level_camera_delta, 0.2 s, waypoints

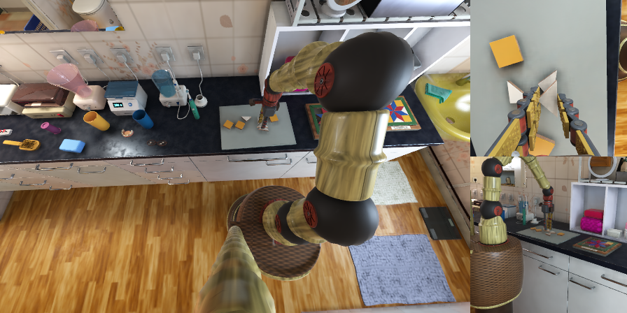R 156 742 484, -1 100 0, 0 0 -100, 26. Camera 812, 0 93 36, 100 0 0

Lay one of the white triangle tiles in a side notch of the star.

R562499500500499499497
